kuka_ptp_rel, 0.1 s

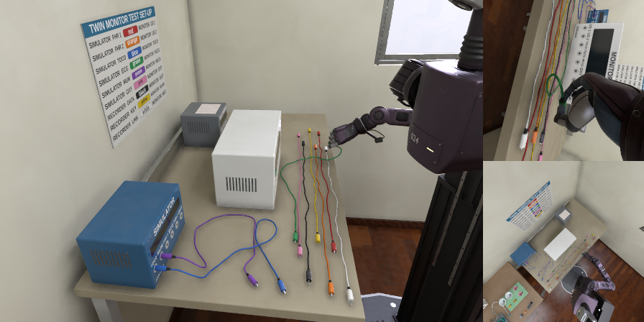R joints -62 8 55 129 73 -35 -92, 156 -449 74, 33 -65 -68, 88 48 -3, 3, tips 14 28 90, 16 49 92, 6 38 52, -9 37 46, -19 35 42. Torso joints 709. Base. Camera 618 642 666, -9 -86 -49, -99 12 -4

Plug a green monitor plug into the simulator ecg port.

PTP_REL {A1 -0.03, A2 0.00, A3 0.01, A4 -0.04, A5 0.11, A6 0.04, A7 -0.09}
GRIP(0.1)
SET_base({forward 2.3, left 5.6, turn_left 1.36})
